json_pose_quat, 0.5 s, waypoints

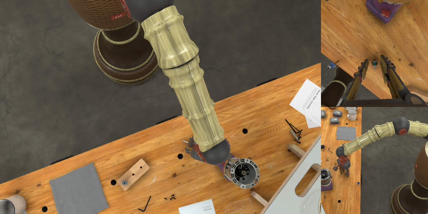R 814 100 34, -5 -5 -100, 77 -64 0, 38. Camera 745 -13 940, -13 5 -99, 36 93 0
{"arm": {"position": [0.814, 0.100, 0.034], "rotation": [0.012, 0.905, 0.424, -0.031], "gripper": 0.038}}

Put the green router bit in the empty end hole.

{"arm": {"position": [0.815, 0.100, 0.026], "rotation": [0.015, 0.904, 0.425, -0.032]}}
